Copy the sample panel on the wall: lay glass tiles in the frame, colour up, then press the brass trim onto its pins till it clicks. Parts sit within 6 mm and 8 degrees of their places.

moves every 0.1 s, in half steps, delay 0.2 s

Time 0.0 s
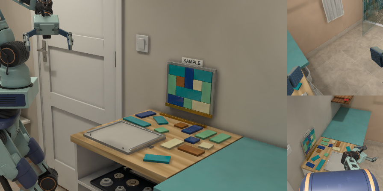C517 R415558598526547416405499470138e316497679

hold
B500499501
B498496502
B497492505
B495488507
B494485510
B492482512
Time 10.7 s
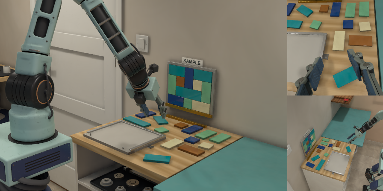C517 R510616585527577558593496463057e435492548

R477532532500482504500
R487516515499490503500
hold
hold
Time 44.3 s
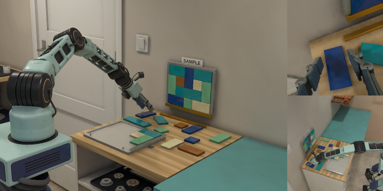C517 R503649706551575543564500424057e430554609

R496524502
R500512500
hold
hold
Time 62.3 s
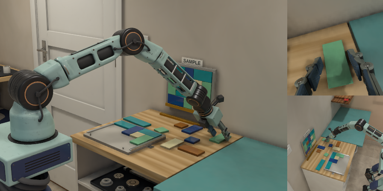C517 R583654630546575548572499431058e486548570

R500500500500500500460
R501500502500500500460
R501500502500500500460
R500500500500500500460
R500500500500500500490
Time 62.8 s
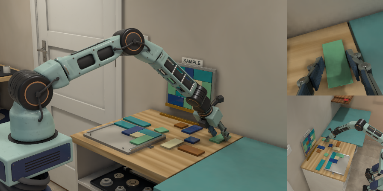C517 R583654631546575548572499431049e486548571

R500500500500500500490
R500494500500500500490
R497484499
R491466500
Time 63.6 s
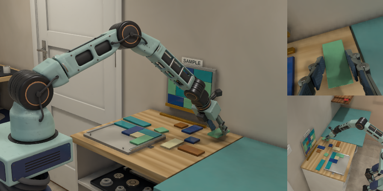C517 R580646631547574548572499430048e483542571

R403498512500498500500e466448493
R406502511e446462530
R401504513e425468553
R397500515e415472555
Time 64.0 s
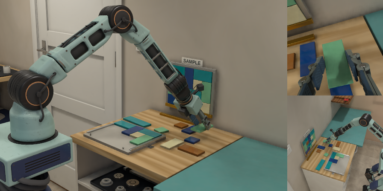C517 R560643633546575548572499431048e476529568

R396498513
R395500514
R395500514
R397500515
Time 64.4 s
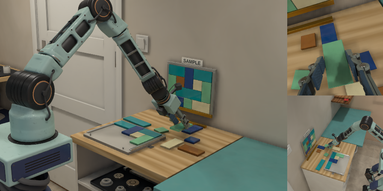C517 R538643636546575548573499431048e458522580

R397500515
R395500514
R393500514
R395500514
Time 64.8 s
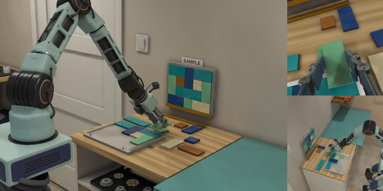C517 R515643639546575548573499431048e439519587

R397500515500498500500
R397502515
R397504515
R399506514
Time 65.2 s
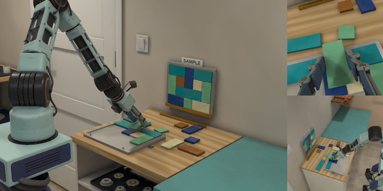C517 R492643642546574549573500432048e419517590

R407510512
R417516510
R442514508
R465510505e478506499
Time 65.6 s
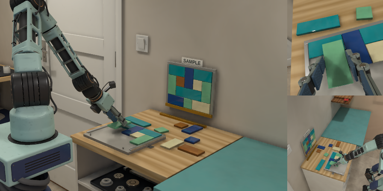C517 R471645644546574549573500432048e399518589

R484504503e497498499
Re502498499
R500500500
hold
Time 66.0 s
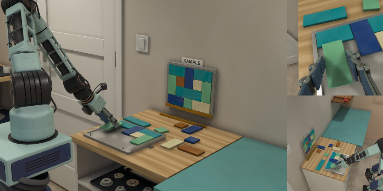C517 R464647645546574549573500432048e391520589

R500502500
R500510500
R501518502
R502518504
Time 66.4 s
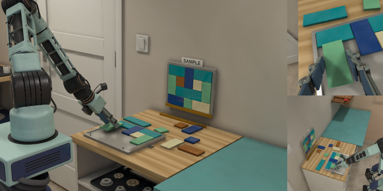C517 R464647645546575549573500432048e391520589

R502514504
R502508504
R503504501
R503502501
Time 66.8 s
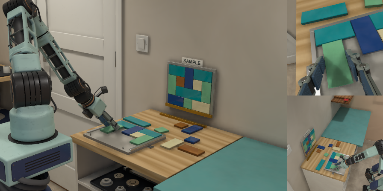C517 R464651646546574549573500432048e391524591

hold
hold
R500502500500498500510
R500502500500498500506
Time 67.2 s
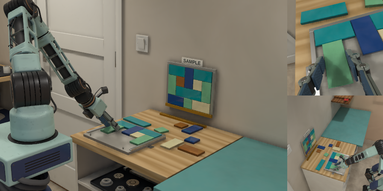C517 R465651646545575549573500432048e392524592

hold
hold
R500498500503500503500
R503494497508502509500
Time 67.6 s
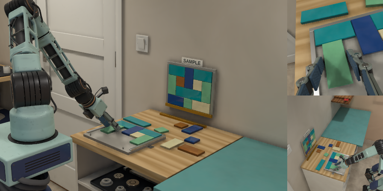C517 R465651646545575549574500433054e392524592

R505492496515502515500
R505490498518500521500
R503490501517498519500
R493492510512500512500
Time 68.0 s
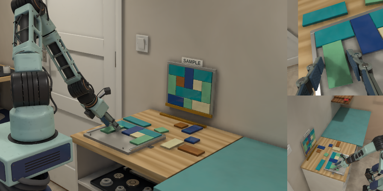C517 R465650646540574554573511432054e399521592

R481498517
R479500518
R486500513
R492500508
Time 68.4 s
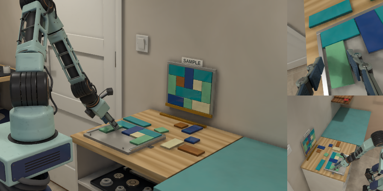C517 R463649648534573559572521433054e406518591

hold
hold
R501500497
R505496496
R507486497
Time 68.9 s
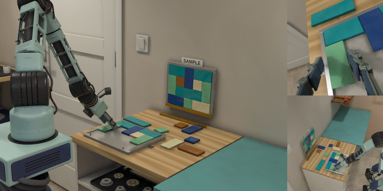C517 R462649649534573559572521433054e404519591

R513476501499500498500
R538472507497500497500
R566474517497500497500
R593484522494502496500
